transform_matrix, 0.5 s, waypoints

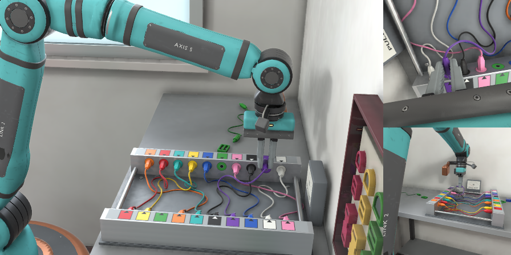R 771 -48 82, 0 1 -100, -100 -2 0, 12. Camera 712 -1121 651, -10 91 -41, 99 11 0
matrix: 0.017 -1.000 -0.005 0.771 -1.000 -0.017 0.006 -0.048 -0.006 0.005 -1.000 0.082; gripper: 0.012

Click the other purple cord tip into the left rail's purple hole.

matrix: 0.000 -1.000 0.005 0.774 -1.000 0.000 0.000 -0.040 0.000 -0.005 -1.000 0.050; gripper: 0.000
